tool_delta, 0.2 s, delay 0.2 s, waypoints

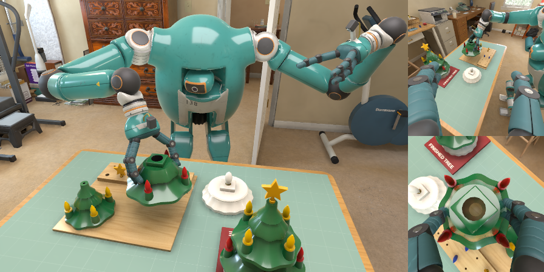R -117 405 562, 33 86 -39, -77 0 -64, 98, tips 0 -59 146, 12 55 147, -12 56 147. L 313 189 729, -88 41 -26, -27 4 96, 126, tips 0 75 145, 12 -74 147, -12 -74 147. Base. Camera 553, 0 48 88, 100 -1 0

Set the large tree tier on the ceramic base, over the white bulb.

R535407507501500499485t500518501i500486501m500485501 L500500500500500500500 B500500500
